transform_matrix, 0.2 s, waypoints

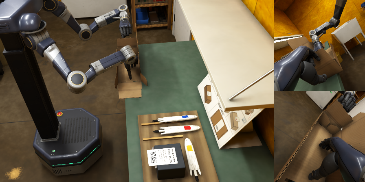R 521 -120 856, 8 1 -100, 6 100 2, 92, tips 15 -7 124, 21 100 125, 4 100 125, -12 101 121, -28 99 105. L 499 109 931, -3 -61 -79, 2 79 -61, 31, tips 15 -15 125, 15 -78 125, 6 -43 74, -10 -40 66, -21 -39 60. Base. Camera 494 -1429 1870, 3 74 -67, 99 -9 -5
right matrix: -0.995 0.063 0.079 0.521 0.064 0.998 0.011 -0.120 -0.078 0.016 -0.997 0.856; gripper: 0.092; thumb: 0.015 -0.007 0.124; index: 0.021 0.100 0.125; middle: 0.004 0.100 0.125; ring: -0.012 0.101 0.121; little: -0.028 0.099 0.105
left matrix: -1.000 0.016 -0.025 0.499 0.028 0.793 -0.608 0.109 0.011 -0.609 -0.793 0.931; gripper: 0.031; thumb: 0.015 -0.015 0.125; index: 0.015 -0.078 0.125; middle: 0.006 -0.043 0.074; ring: -0.010 -0.040 0.066; little: -0.021 -0.039 0.060
base: 0.000 0.000 0.000

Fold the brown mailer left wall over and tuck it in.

right matrix: -0.996 0.065 0.063 0.520 0.065 0.998 0.003 -0.119 -0.063 0.007 -0.998 0.838; gripper: 0.077; thumb: 0.018 0.005 0.126; middle: 0.003 0.104 0.127; little: -0.028 0.101 0.105
left matrix: -0.999 0.029 -0.022 0.501 0.037 0.785 -0.618 0.077 -0.001 -0.619 -0.786 0.925; gripper: 0.032; index: 0.016 -0.080 0.125; middle: 0.006 -0.044 0.074; ring: -0.010 -0.040 0.065; little: -0.021 -0.039 0.059
